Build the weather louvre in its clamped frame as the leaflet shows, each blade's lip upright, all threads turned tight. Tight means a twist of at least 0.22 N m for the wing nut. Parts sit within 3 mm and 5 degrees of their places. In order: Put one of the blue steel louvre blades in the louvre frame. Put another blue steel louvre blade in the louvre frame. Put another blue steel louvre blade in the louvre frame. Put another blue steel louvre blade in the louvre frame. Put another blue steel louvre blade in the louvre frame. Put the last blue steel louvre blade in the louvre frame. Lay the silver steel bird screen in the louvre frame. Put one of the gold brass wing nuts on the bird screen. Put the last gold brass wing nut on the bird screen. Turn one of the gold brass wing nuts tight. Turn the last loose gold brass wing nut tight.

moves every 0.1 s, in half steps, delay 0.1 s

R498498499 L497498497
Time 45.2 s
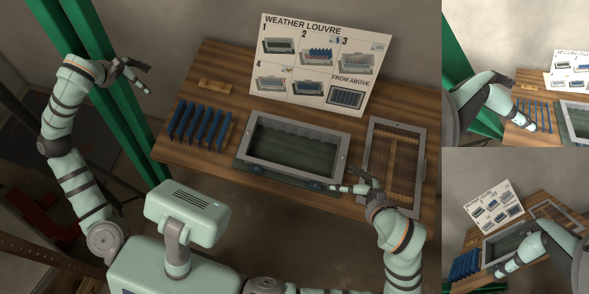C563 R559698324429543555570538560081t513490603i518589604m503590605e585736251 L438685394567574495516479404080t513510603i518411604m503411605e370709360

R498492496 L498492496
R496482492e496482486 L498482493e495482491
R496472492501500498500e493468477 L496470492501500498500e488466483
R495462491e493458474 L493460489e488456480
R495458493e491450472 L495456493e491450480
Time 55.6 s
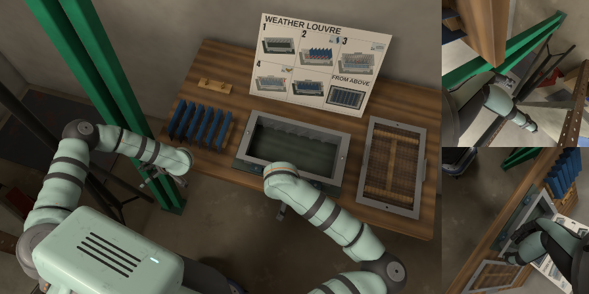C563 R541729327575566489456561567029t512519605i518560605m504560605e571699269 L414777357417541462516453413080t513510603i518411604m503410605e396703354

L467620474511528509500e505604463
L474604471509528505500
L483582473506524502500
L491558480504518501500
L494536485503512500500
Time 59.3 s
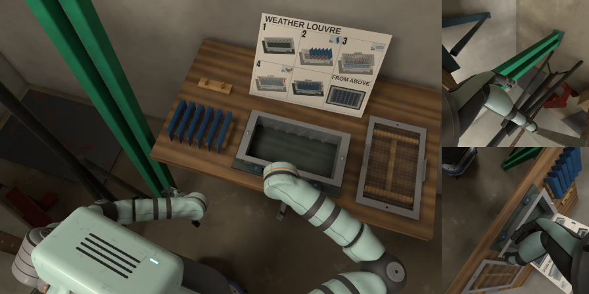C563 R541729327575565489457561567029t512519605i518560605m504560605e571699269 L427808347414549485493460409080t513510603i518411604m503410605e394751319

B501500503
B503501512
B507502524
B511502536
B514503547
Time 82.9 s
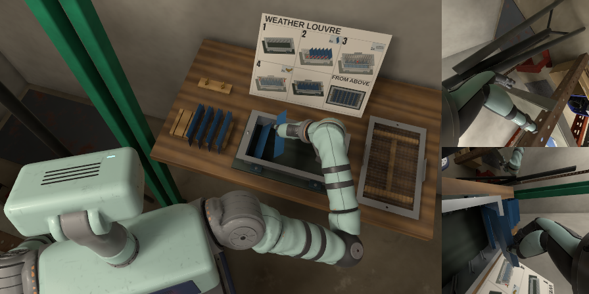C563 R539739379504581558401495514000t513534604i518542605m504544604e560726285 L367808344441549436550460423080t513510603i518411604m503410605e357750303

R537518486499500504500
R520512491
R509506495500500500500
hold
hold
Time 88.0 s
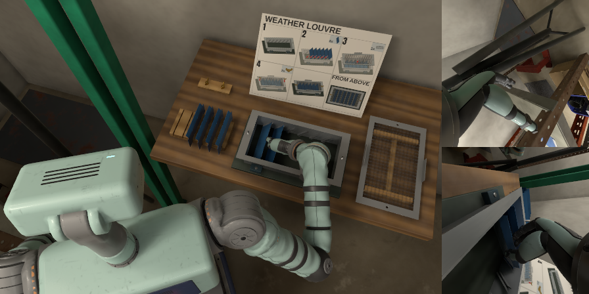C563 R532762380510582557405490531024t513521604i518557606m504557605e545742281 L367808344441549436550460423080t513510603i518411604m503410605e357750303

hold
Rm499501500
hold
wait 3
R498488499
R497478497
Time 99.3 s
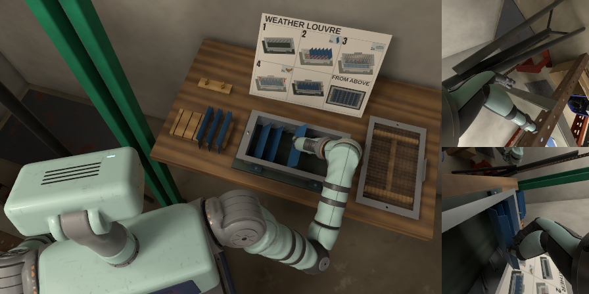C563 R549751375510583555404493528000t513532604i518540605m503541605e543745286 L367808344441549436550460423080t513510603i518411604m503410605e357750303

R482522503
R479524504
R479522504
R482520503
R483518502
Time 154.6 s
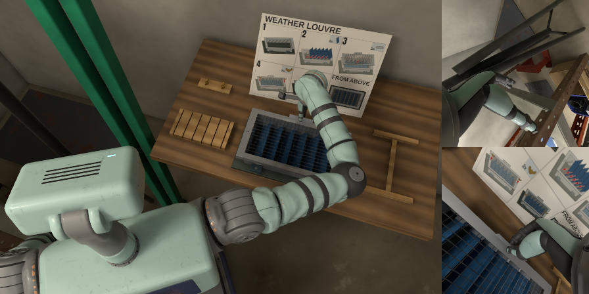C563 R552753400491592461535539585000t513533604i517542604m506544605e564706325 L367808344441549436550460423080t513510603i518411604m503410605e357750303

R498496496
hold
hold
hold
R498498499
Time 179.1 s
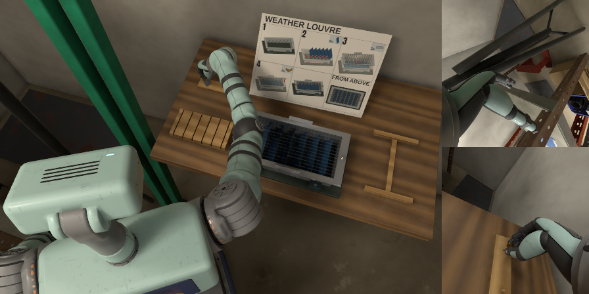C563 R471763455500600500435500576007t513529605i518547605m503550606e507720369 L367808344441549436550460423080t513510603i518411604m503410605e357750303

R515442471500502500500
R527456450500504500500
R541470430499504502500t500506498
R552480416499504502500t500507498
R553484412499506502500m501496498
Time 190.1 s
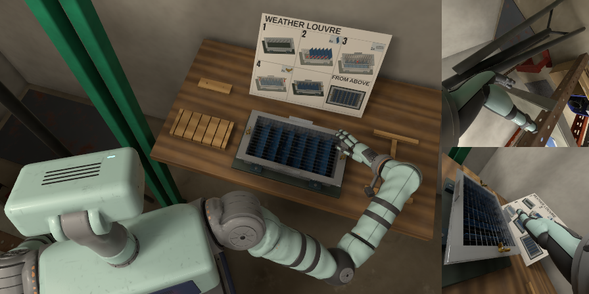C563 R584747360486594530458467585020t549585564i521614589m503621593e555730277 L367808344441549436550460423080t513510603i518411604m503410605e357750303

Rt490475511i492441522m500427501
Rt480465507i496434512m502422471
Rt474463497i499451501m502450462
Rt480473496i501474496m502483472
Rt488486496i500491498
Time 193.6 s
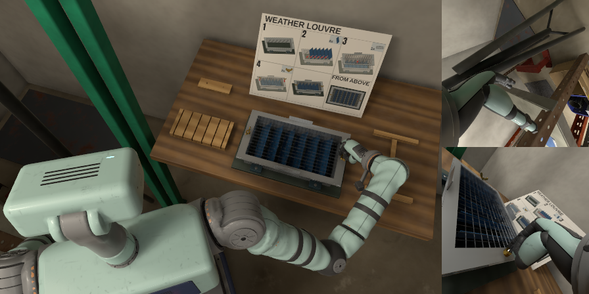C563 R584755367485594529458467585000t518537568i514540605m505537563e553735285 L367808344441549436550460423080t513510603i518411604m503410605e357750303

R528496479i499503501
R516496467
R500496464
R486496466
R472498475
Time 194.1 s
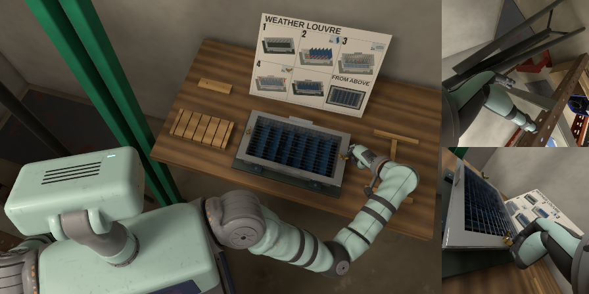C563 R586755361486594529458467585000t518537568i514545606m505537563e553733280 L367808344441549436550460423080t513510603i518411604m503410605e357750303

R462498487
R462496505i500497499
R470494522i500498499
R486496533e501508527
R502498535i500501500e507504536
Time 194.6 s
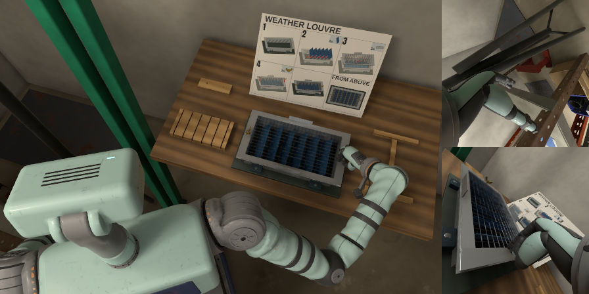C563 R579755365485594529458467585000t518537568i515535602m505537563e551736280 L367808343441549436550460423080t513510603i518411604m503410605e357750303

R519498528e514496534
R529498515i499504502
R532498498
R531496484i499502501
R521496471i500501500
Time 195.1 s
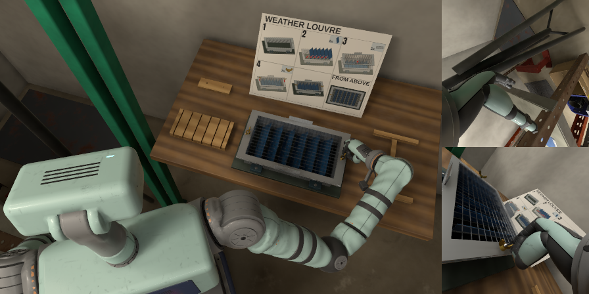C563 R586755366485594529458467584000t518537568i514541605m505537563e554734285 L367808344441549436550460423080t513510603i518411604m503410605e357750303

R506496464
R488496464
R474496471i500499500
R467496486i500499500
R465496502i500501500
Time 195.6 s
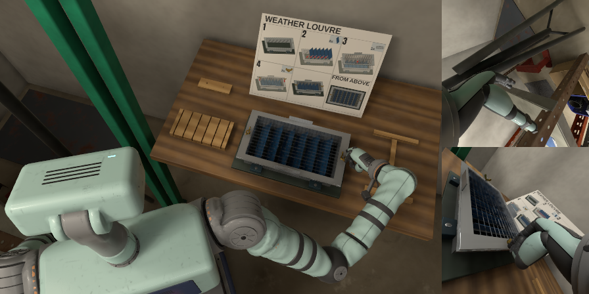C563 R583755360486595529458467585000t518537568i515540604m505537563e551735278 L367808344441549436550460423080t513510603i518411604m503410605e357750303

R471496517i500501500
R482498529
R498498534i500502501
R513498531
R525496520i499504502
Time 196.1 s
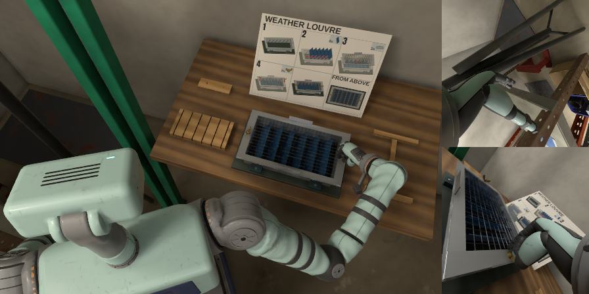C563 R580755366485594529458467585000t518537568i515537603m505537563e552735282 L367808344441549436550460423080t513510603i518411604m503410605e357750303

R532496505
R533496488i499504501
R524496473i499502500e503496497
R509496463
R493496464i499501500
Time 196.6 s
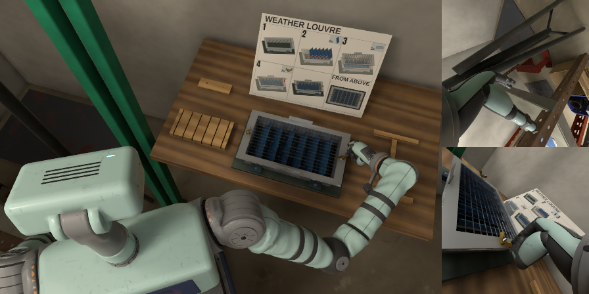C563 R587755363485594529458467585000t518537568i514542605m505537563e554734283 L367808344441549436550460423080t513510603i518411604m503410605e357750303

R478496470
R467496481
R466496501
R470496515i499502500
R482498513i499503501
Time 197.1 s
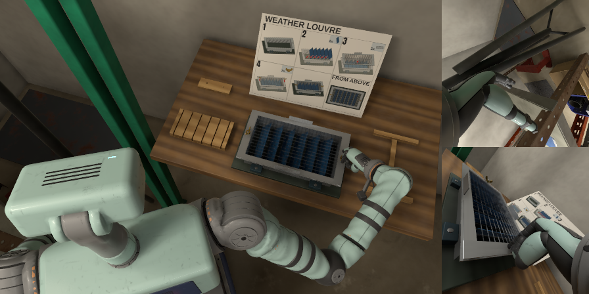C563 R580755361486595529458467585000t518537568i515538604m505537563e550736278 L367808344441549436550460423080t513510603i518411604m503410605e357750303

Ri499503501
Ri499503501
Ri499504501
Ri499505502
R495498509
R493498515i499504502
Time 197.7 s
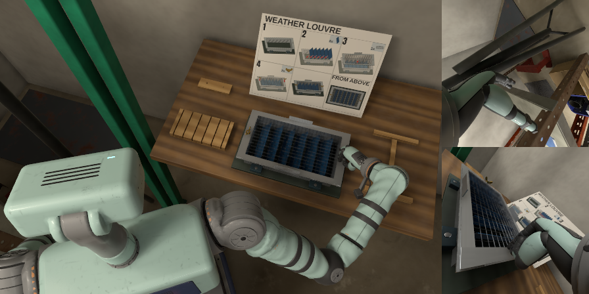C563 R579755362485594529458467585000t518537568i515538604m505537563e550736279 L367808344441549436550460423080t513510603i518411604m503410605e357750303

R493498518500502500500i499505502
R495498516i498508503
R497496516i498509503
R501496518500502500500
R505498517i497513504
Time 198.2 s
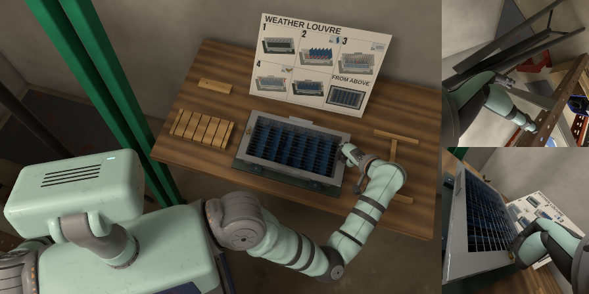C563 R579755365486595529459467585000t518536568i516531601m505537563e551736281 L367808343441549436550460423080t513510603i518411604m503410605e357750303

R509498515i497517506
R514498511i496520507
R518498509500502500500i496521507
R524498509i496522506
R527498509500502500500i496520506
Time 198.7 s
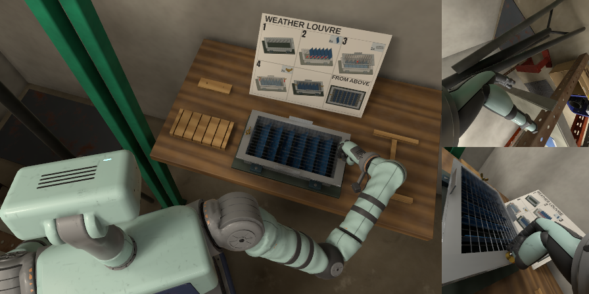C563 R580755366486595529460467586000t518537568i516535601m505537563e552736283 L366808343441549436550460423080t513510603i518411604m503410605e357750303

Ri496521506
hold
Ri497514505
Ri496517505
R520498514i497512504
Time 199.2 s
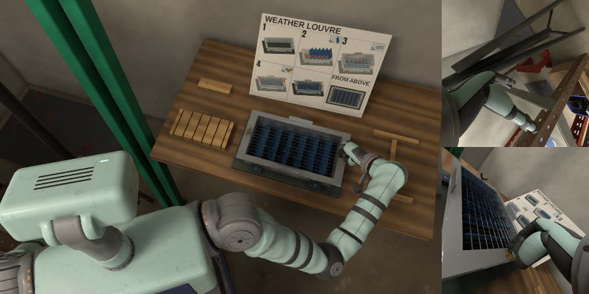C563 R580755365486595529460467586000t518537568i516537602m505537563e552736283 L366808343441550436550460423080t513510603i518411604m503410605e357750303

R517498511i496514504
R504498501501502498500i497510504
R492498488i496513504
R488494483i498507503e488508480
R493486484i499500500
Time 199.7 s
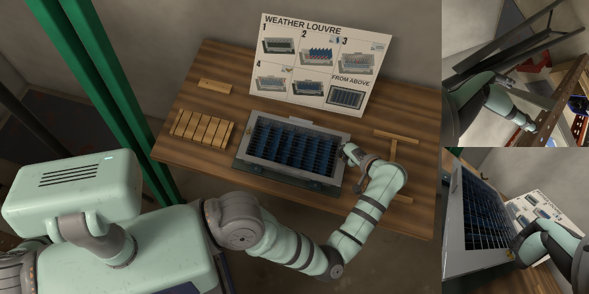C563 R580755364487595530461467586000t518537568i514546605m505537563e550737279 L367808344441549436550460423080t513510603i518411604m503410605e357750303

R494478488i501495499
R494472495i501495499
R488464508500498500500
R480458522500494500500
R461460535500490500500i500499500
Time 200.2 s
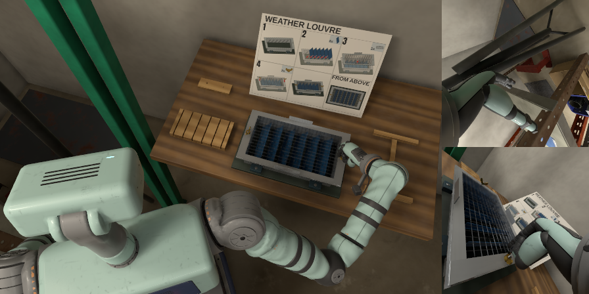C563 R577749364486595529460468586000t518537568i514541605m505537563e553734278 L367808344441549436550460423080t513510603i518411604m503410605e357750303

R440468542500486500500i500498500
R423480538502484501500i500499500
R411488531502484501500e494514521
R405492526500484500500e491518521
R402496526500482500500
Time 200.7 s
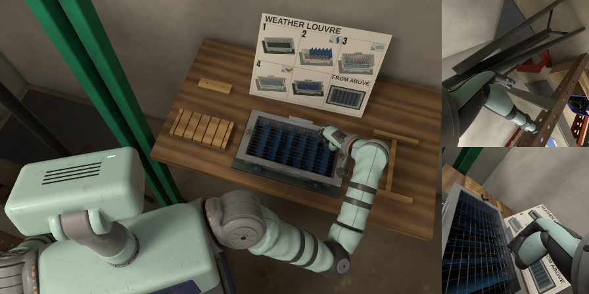C563 R558743374483595527448468579000t518537568i514540605m505537563e553735284 L367808344441549436550460423080t513510603i518411604m503410605e357750303

R403498525502482501500
R403496525502482501500
R405496526500482503500e492514535
R406498524500484503500e489516540
R414502521500486500500e488516537
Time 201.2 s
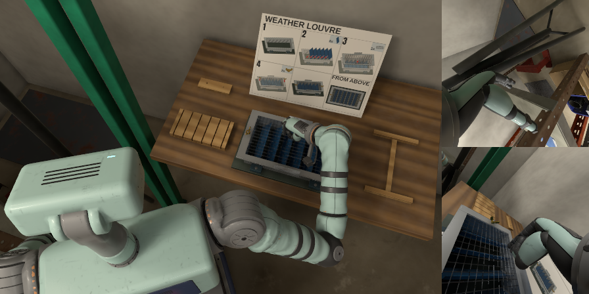C563 R531743382478595524436468570000t518537568i514540605m505537563e551738292 L367808344441549436550460423080t513510603i518411604m503410605e357750303

R424506518500488500500e485516534
R436510515502490501500
R449514513502492501500
R462512508
R476504504
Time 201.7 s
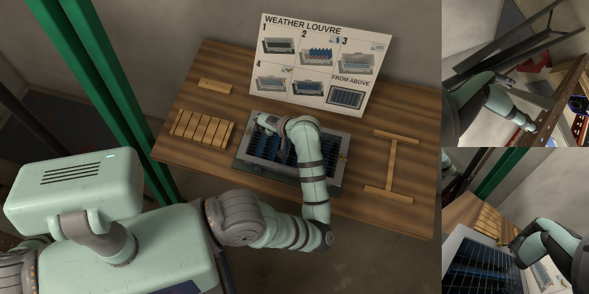C563 R513747387476595522429468563000t518537568i514540605m505537563e547743299 L367808344441549436550460423080t513510603i518411604m503410605e357750303

R488500498500498500500
hold
hold
hold
R498510499
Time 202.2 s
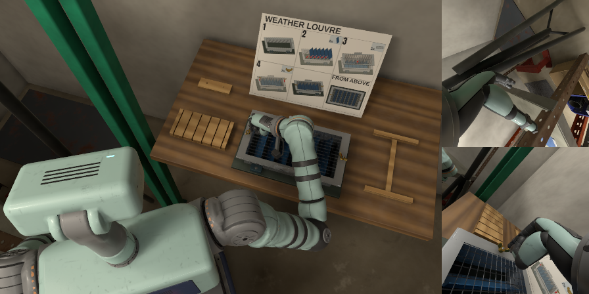C563 R511748387475595521429468562000t518537568i514540605m505537563e547743300 L367808344441549436550460423080t513510603i518411604m503410605e357750303

R498524499
R500526497
R500524497
R498518496
R494510495e485512496
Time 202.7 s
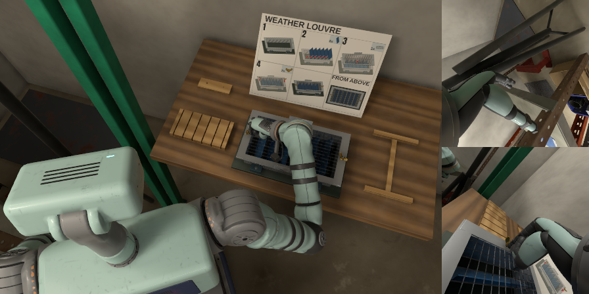C563 R511755387475595521429467562000t518537568i514540605m505537563e543746298 L367808344441549436550460423080t513510603i518411604m503410605e357750303

R483502492e485512496
R473498491
R470496502
R472496516
R483496527
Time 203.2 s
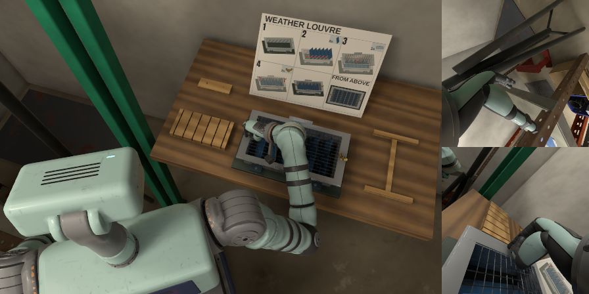C563 R505756388476595521429468562000t518537568i515537603m505537563e540748300 L367808344441549436550460423080t513510603i518411604m503410605e357750303

R499496533
R516498528i499505502
R526498519
R533498504i499505502
R536498488e507498485
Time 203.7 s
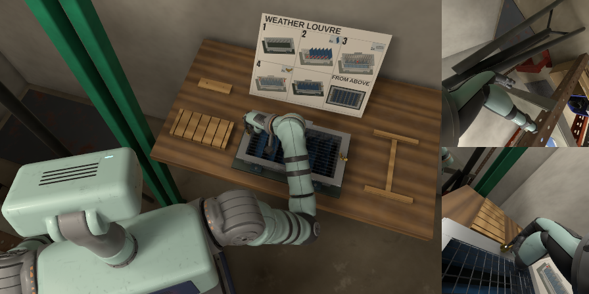C563 R509756394475595521429468562000t518537568i514543605m505537563e542746305 L367808344441549436550460423080t513510603i518411604m503410605e357750303

R524496473
R509496463i500501500
R493498464i500499500
R478498470i500496499
R461496481i501495499
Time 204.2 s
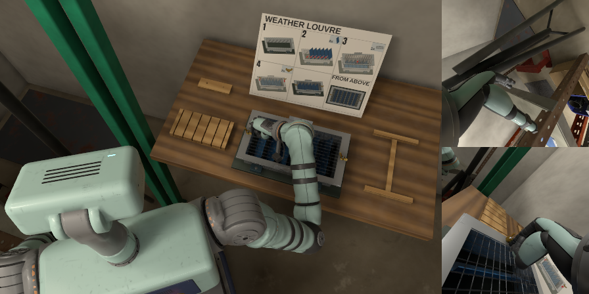C563 R511756387476595521429468563000t518537568i514544606m505537563e542747297 L367808344441549436550460423080t513510603i518411604m503410605e357750303

R457496496
R466496514i500498499
R479496526e488508531
R496498533i500501500
R510498532i499505502
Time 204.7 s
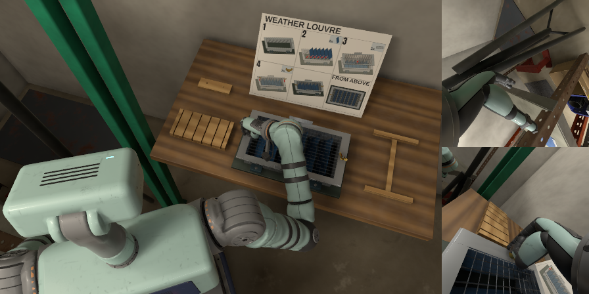C563 R505756391475595521429468562000t518537568i515535602m505537563e540748303 L367808344441549436550460423080t513510603i518411604m503410605e357750303

R524496522i499505502
R534496509i499505502
R533498491i499503501
R527496476i500502501
R512496466
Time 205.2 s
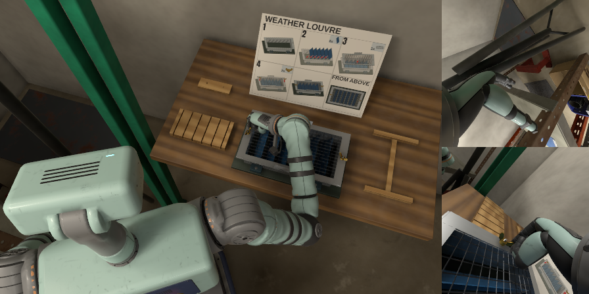C563 R512756392475595521429468562000t518537568i514545606m505537563e543746302 L367808344441549436550460423080t513510603i518411604m503410605e357750303

R497496462i500497499
R481496469e489510476
R466498478i501495498
R462496493i501497499
R464496510i500497499
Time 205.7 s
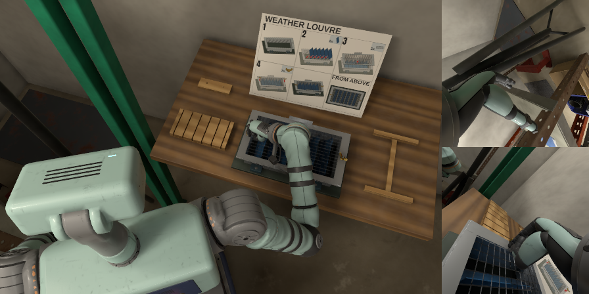C563 R508755386476595521429468563000t518537568i515539604m505537563e541748297 L367808344441549436550460423080t513510603i518411604m503410605e357750303

R474498526i500498500
R489498532
R506498531i500502501
R521498525
R532496511i499504501
